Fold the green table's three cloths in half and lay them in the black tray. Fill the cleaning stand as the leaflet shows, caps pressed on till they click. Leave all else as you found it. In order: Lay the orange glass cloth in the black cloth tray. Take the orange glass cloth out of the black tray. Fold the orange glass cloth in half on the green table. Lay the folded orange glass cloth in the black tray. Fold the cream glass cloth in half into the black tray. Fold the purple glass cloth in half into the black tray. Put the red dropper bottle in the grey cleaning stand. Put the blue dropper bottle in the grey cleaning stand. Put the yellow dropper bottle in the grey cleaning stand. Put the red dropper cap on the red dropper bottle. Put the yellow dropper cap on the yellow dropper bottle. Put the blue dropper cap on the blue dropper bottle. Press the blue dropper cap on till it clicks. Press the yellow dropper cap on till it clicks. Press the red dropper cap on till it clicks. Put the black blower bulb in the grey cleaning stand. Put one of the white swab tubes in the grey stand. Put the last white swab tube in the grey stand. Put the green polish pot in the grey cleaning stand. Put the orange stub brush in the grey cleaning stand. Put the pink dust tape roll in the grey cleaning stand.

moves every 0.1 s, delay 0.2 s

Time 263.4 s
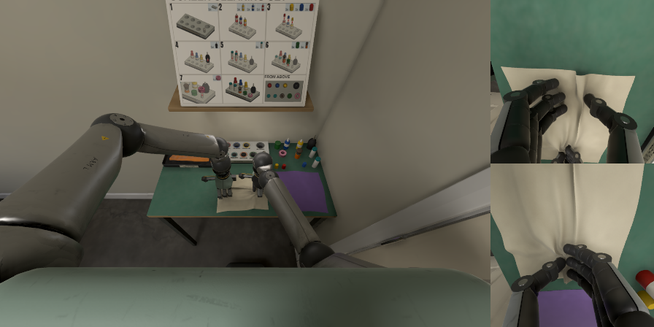C554 R521690349500600502500498600000t500481643i523496645m500498646r477496645e554631263 L481690348500600500500500600028t500527645i523471646m500482647r477487647e432570319 E500554

Lr500505500
Lr500505500
Lr500506499
Lt500498499r500502499
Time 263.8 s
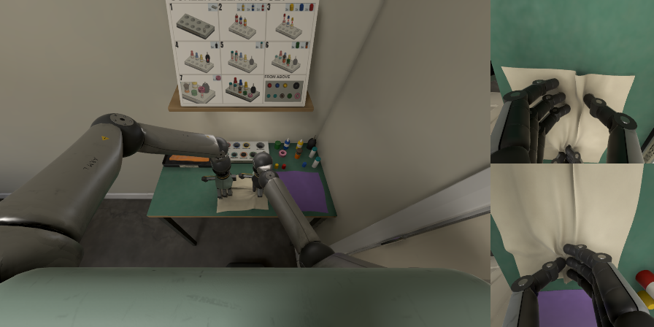C554 R521690349500600502500498600000t500481643i523496645m500498646r477496645e554631263 L481690348500600500500500600027t500527645i523471646m500482646r477491647e432570319 E500554

Lt500495499i500502500m500502500r500503498
Lt500492498i500503500m500503499r500503498
hold
Li500504500r500502500
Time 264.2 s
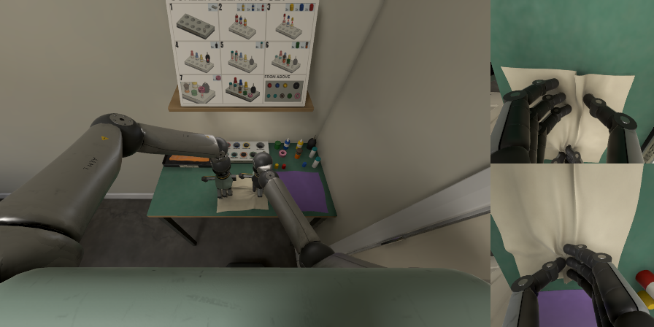C554 R521690349500600502500498600000t500481643i523496645m500498646r477496645e554631263 L481690348500600500500500600026t500526644i523471646m500483646r477494646e432570319 E500554

Lt500496499i500504500m500502500r500502500
Li500505500m500502500r500502500
Lm500502500r500502500
Lt500498500m500502500r500502500
